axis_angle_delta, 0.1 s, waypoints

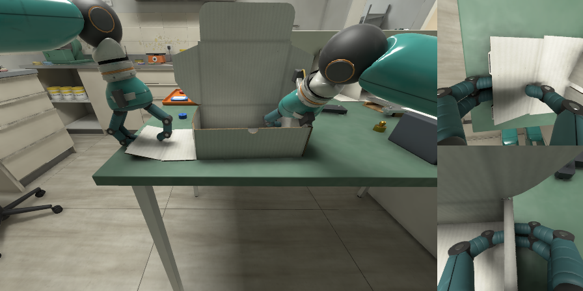R 600 -171 18, 66 4 -75, 5 -100 0, 4, tips 0 -10 128, 12 12 129, -12 12 129. L 533 171 6, 0 -15 -99, 4 -99 15, 44, tips 0 31 130, 12 -30 131, -12 -30 131. Base. Head 0 32. Camera 196 0 202, 85 0 -52, 0 -100 0

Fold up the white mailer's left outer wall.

right position: -0.1 -0.1 -1.8; rotation: -0.66 0.21 -0.72 0.2; gripper: 0.1; thumb: 0.0 0.9 -0.5; index: 0.0 -0.9 -0.4; middle: 0.0 -0.9 -0.4
left position: 0.3 -4.3 0.1; rotation: -1.00 -0.02 0.02 1.9; gripper: 4.3; thumb: 0.0 0.0 0.0; index: 0.0 0.0 0.0; middle: 0.0 0.0 0.0
base: 0.0 0.0 0.0
head: -0.2 -0.1
